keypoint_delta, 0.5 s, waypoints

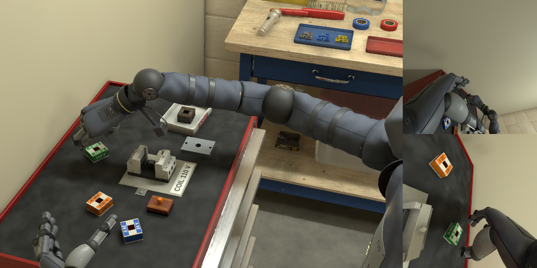R -262 859 1085, -36 81 45, -79 0 -62, 55, tips 15 11 124, 24 81 125, 7 82 126, -10 40 66, -21 40 59. L -195 664 624, 18 -16 97, 95 -21 -22, 96, tips 15 12 123, 21 -106 124, 4 -106 125, -13 -107 122, -28 -104 102. Camera 918, 0 61 79, 100 0 0

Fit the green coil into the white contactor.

R500515501504500503497501497t500500500i500500500m500500500r500500500l500500500 L500500500
